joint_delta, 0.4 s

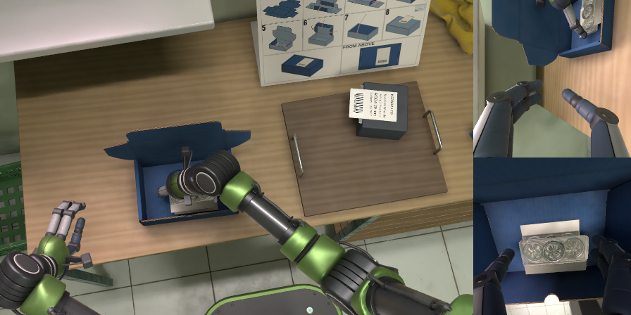R joints -40 17 73 29 -61 123, 482 162 46, 9 0 -100, -5 -100 0, 120, tips 0 -69 145, 12 68 146, -12 68 146. L joints 48 -6 120 20 -113 -58, 435 394 201, 76 -34 -55, -55 8 -83, 30, tips 0 24 146, 12 -23 147, -12 -23 147. Torso joints 691. Base. Camera 184 95 1354, 27 -4 -96, -17 -98 0

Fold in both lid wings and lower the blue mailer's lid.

R500496572484440537501t500500500i500500500m500500500 L500500500500500500501i500499501m500500500 B500500500
